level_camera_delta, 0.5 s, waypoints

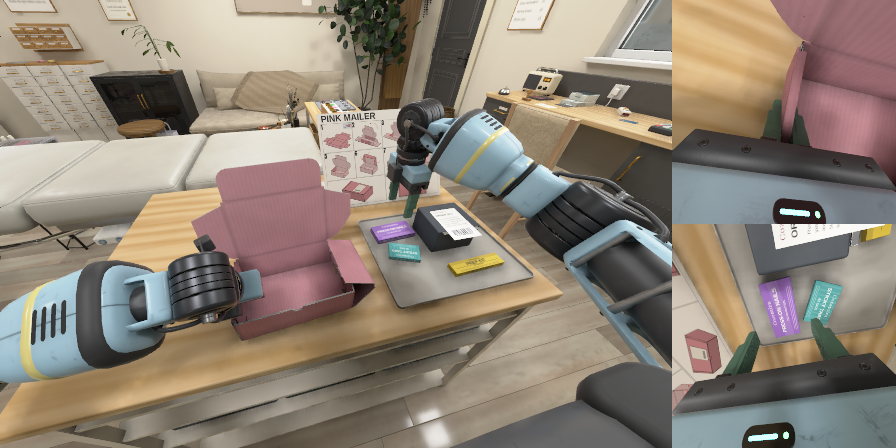R 168 342 480, -1 100 0, 27 0 -96, 72. L -203 426 264, -16 87 47, 95 1 31, 9. Base. Head -14 41. Camera 457, 0 65 76, 100 0 0

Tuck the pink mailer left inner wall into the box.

R499500499 L500500499500500500491 B506487501 E501500
